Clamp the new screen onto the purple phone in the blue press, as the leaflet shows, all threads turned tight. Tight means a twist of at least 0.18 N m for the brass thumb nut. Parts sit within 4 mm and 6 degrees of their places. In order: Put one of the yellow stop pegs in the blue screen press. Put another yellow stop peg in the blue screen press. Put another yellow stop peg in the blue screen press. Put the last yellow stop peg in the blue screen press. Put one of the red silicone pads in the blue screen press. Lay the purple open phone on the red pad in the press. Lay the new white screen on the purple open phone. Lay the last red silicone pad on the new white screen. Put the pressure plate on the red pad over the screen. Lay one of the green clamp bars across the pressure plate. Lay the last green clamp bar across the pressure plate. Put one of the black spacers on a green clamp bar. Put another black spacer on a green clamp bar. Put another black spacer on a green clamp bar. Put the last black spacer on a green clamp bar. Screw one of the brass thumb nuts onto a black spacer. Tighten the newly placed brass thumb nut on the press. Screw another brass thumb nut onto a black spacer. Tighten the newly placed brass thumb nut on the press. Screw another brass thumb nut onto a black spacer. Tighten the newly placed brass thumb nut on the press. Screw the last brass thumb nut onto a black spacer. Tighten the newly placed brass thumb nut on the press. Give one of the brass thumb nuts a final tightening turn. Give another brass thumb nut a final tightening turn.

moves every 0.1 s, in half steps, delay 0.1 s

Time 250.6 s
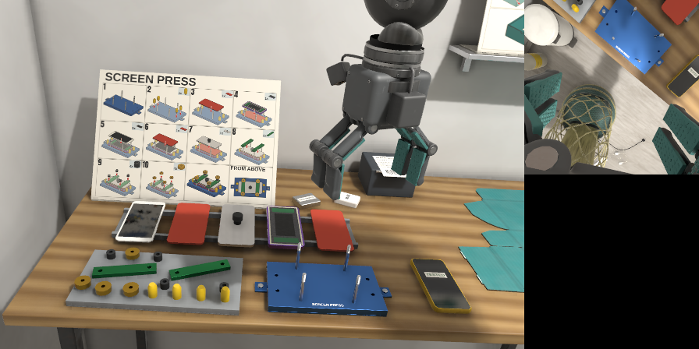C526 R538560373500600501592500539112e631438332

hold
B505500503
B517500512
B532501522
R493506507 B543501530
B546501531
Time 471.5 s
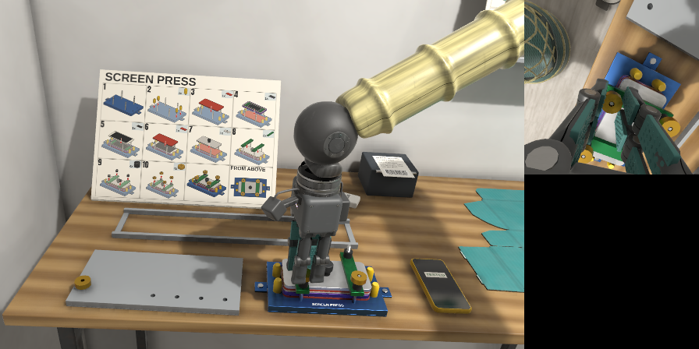C526 R525608391499600501493499600021e630492404

R500500500500606500500e486476489
R500500500500606500500
R500500500500606500500e482470487
R500500500500604500500e482472487
R500498500500606500500e480468485
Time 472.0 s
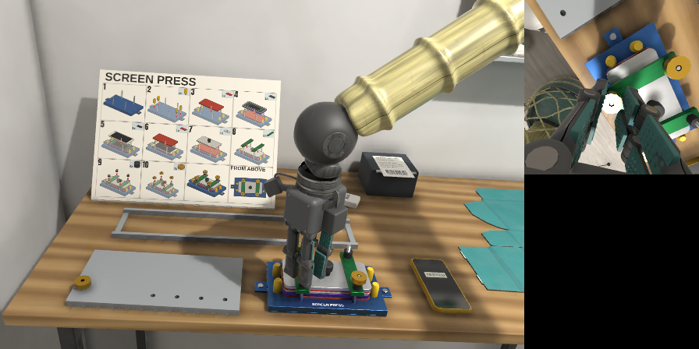C526 R525608391499600501579500561021e626485401

R500498500500606500500e477466482
R500498500500606500500
R500498500500608500500e471462479
R500498500500610500500
R500498500500610500500e466460472
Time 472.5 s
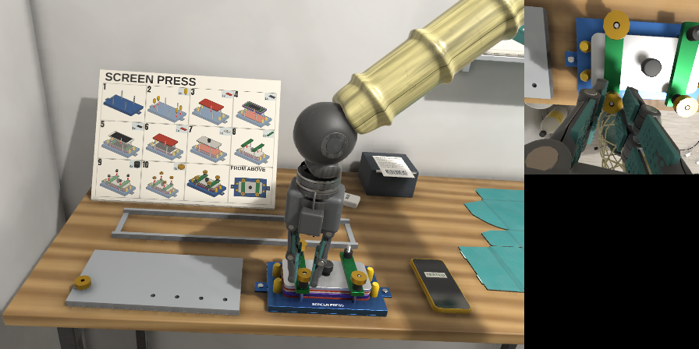C526 R525608391499600501595501468021e619476396

R500498500500610498500
R500498500500612498500e457456466
R500498500500588500500
R500498500500542500500
hold
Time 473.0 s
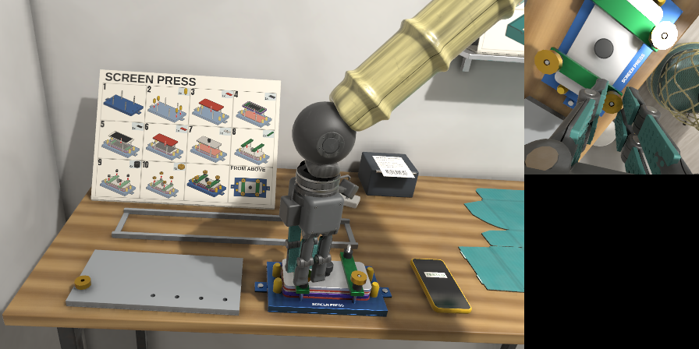C526 R525608391500600501527501404021e610465388

hold
R500498500500498500512e495494495
R500498500500490500500e488488490
R500498500500458498500e496496497
R500500498500426498500
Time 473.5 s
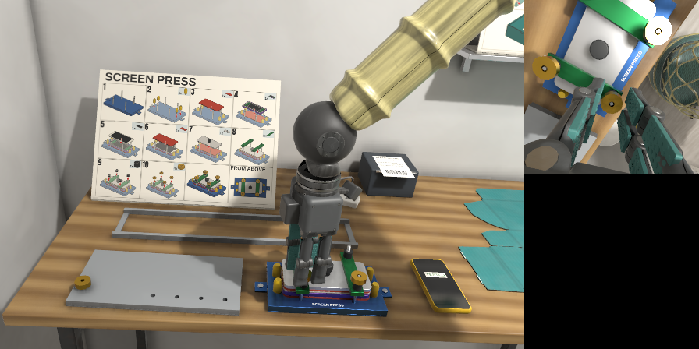C526 R525608391499600501525501403033e608463387

R500500500500408500500e537536531
R500500500500396500500
R500500500500392500500e543546534
R498500498500390500500
R500500500500390500500e536544528
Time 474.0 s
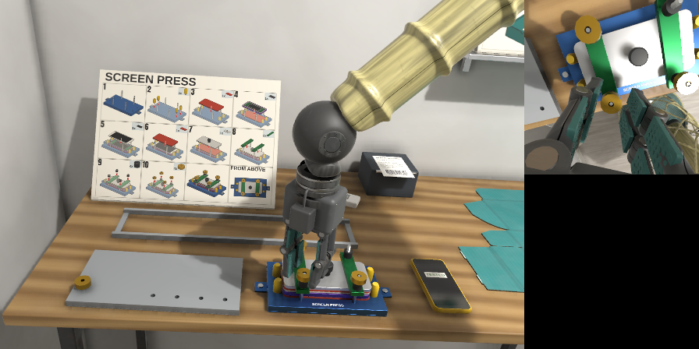C526 R525608391500600501590501455033e616472393

R500500500500390500500
R500500500500392500500e529538521
R500500498500394500500e527540521
R498500498500396500500
R500500500500396500500e520532515
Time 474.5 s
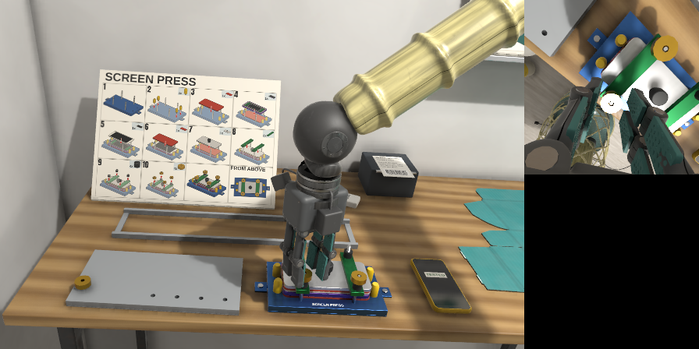C526 R525608391499600501585500552033e624482399

R498500500500396500500
R500500500500396500500e518532513
R500500500500396500500
R500500498500396500500e514528511
R498500500500396500500e514528511
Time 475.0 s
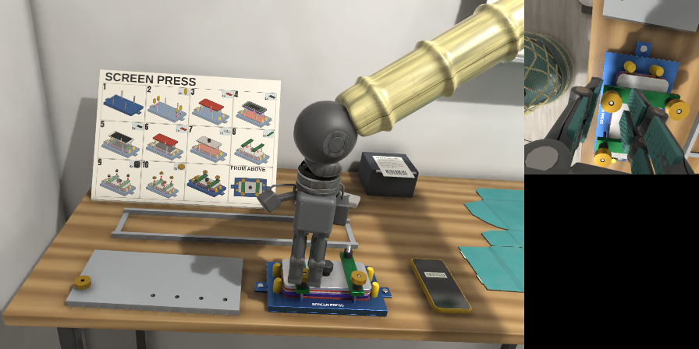C526 R526608391499600501505499600033e629490403

R498500500500396500500e512528510
R500500498500394500500
R500500500500396500500e511522508
R500500498500396500500
R500500500500396500500e509522508
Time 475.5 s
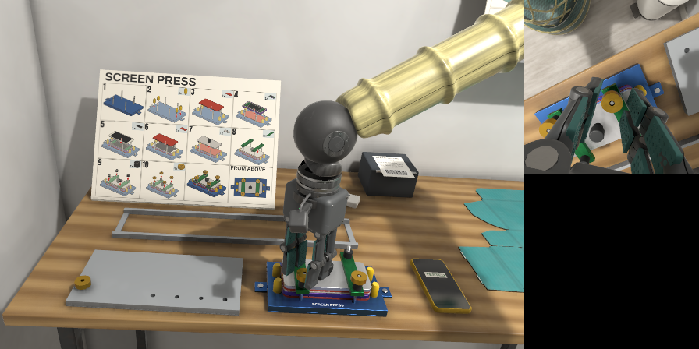C526 R525608391499600501420499560033e632497405

R500500500500394500500
R498500500500396500500e509522508
R498500500500396500500
R500500500500396500500e509518506
R500498498500396500500
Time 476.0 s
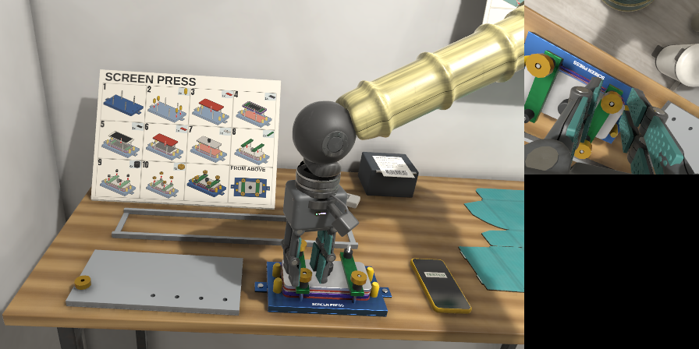C526 R525608391500600500405500468033e634502407

R500500498500396500500e507518505
R498500500500394500481
R498500500500420500500e505514505
R500500500500462500500
R500500500500516500500
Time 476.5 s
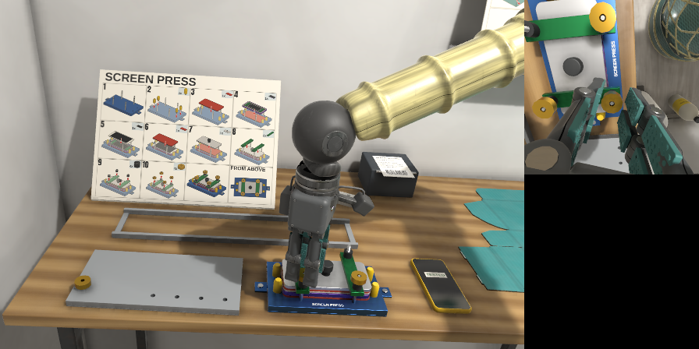C526 R525608391500600501467501406023e635506408

R500500500500568500500e498490498
R500500500500598500500
R500500500500604500490e497486495
R500500500500604500500
R500500500500606500500e495484495
